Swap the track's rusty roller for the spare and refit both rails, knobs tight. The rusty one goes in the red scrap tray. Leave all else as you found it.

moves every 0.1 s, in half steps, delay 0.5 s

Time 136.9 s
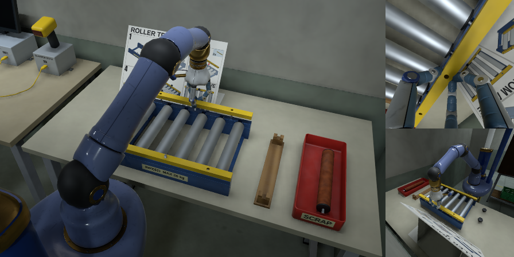C540 R507683504500600500533500595016t500476646i506510642m494510641e481599430

R500528500
R501522498
R501512498
Rm509485491
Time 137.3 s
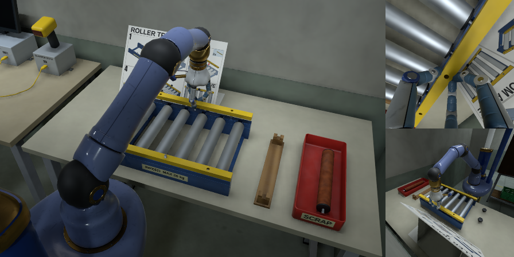C540 R507684504500600500533500595016t500476646i506510642m494510641e481600430

hold
hold
R500502500t500512495i494493496m505493496
R500504500t500501500i499500500m501500500
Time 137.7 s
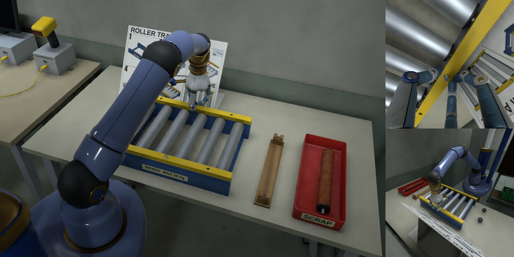C540 R507688504500600500532500595016t500476646i507510642m494510641e482601431

Rt500499500i501500500m499500500
Rt500498500i502500500m499501500
Rt500498500i502500500m498500500
Rt500498500i503501500m497501500
Rt500493500i514504503m486504503
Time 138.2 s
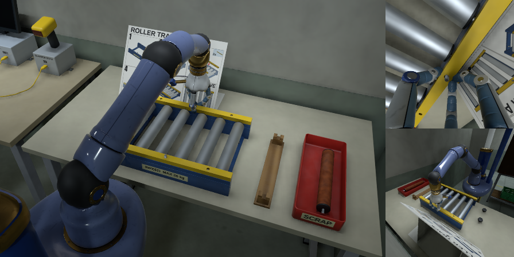C540 R507688504500600500533500595017t500475646i507511642m493510641e482601431

Ri518506504m482505504
Rt500497500i515503504m485503504
Rt500501500
R500496500
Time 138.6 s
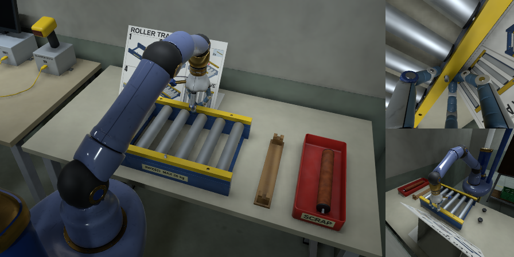C540 R507689504500600500533500595022t500473646i508512642m492512642e482601431

R500478500m498500501
R496454499503496499500t500499500i502500500m498501500
R482428496515484492500t500499500m498501500
R464416494527468484500
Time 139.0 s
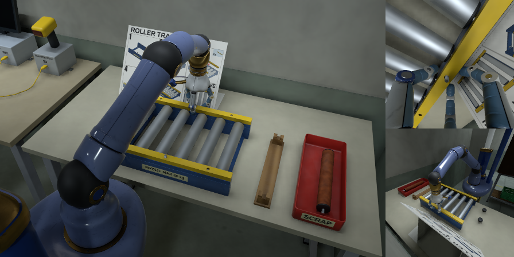C540 R507689504500600500533500595045t500468646i525516646m475515646e482601431

R434428490535454478500e454404412
R407454488538446475500e444412411
R391478486534442474500e439428424
R384490486525440475500
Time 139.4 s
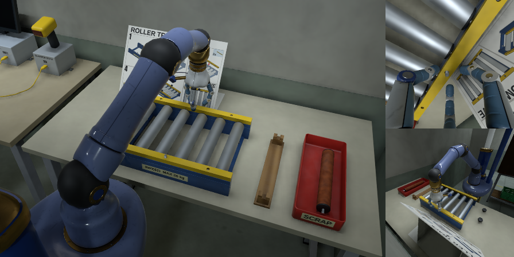C540 R504678504503600507525492596047t500468646i527516646m473516646e480595427

R384498486513438479500
R386500489503438484500
R386500489499438485500
R385500491496440486500
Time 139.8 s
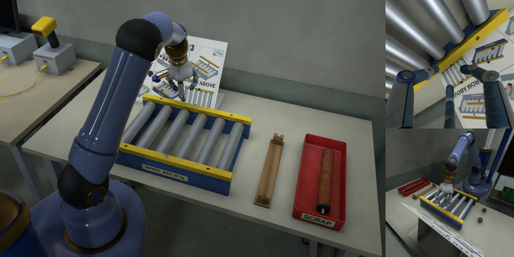C540 R485669502513593535483467593048t500468646i527516646m472516646e468577410

R385504491492440487500
R387510491486438487500
R388520494477438488500
R394532494470440490500
